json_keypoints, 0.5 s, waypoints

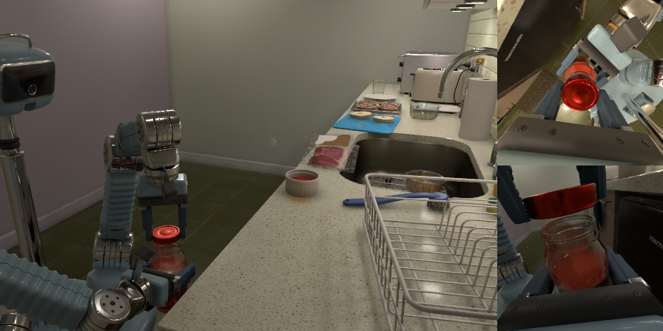R 373 -13 816, 9 98 -17, 100 -9 0, 79. L 372 -29 911, 0 0 -100, -91 -42 0, 59. Camera 728 -675 1315, -25 91 -33, 96 27 1
{"right": {"points": [362.7, -131.2, 836.8, 323.9, -9.0, 816.1, 422.7, -18.0, 815.8]}, "left": {"points": [372.0, -29.8, 1031.2, 335.7, -46.2, 911.3, 407.5, -12.6, 911.2]}}

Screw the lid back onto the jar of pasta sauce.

{"right": {"points": [362.7, -131.4, 837.8, 328.8, -9.7, 817.0, 417.7, -17.8, 816.8]}, "left": {"points": [372.6, -29.6, 1013.7, 340.5, -43.8, 893.8, 403.5, -14.3, 893.6]}}
